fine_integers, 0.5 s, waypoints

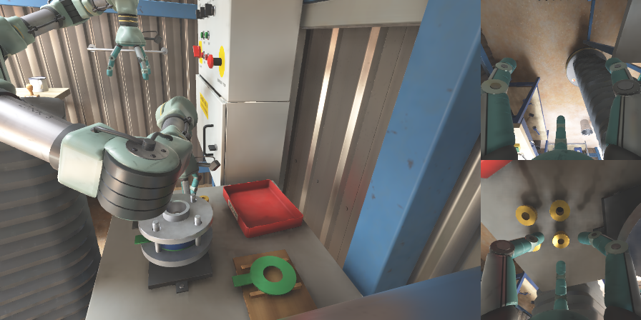R 431 -223 53, 0 0 -100, -92 -40 0, 61, tips 0 -39 146, 33 20 146, -34 19 147. L 439 221 329, 0 0 -100, 21 -98 0, 142, tips 0 82 147, 71 -41 147, -71 -41 147. Base. Camera 235 -782 462, 51 74 -43, 84 -54 5
43103,-22271,5329,26266,-17208,49,6131,0,-3851,14634,3347,1958,14627,-3350,1933,14689,43853,22130,32893,31233,3323,-15,14210,0,8201,14657,7112,-4100,14653,-7112,-4099,14653,0,0,0

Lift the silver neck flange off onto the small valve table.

42771,-22930,15814,26112,-17437,35,6148,0,-3861,14632,3352,1973,14620,-3429,1901,14674,43863,22139,32889,31228,3322,-23,14210,0,8202,14656,7113,-4100,14652,-7112,-4099,14653,6,4,3
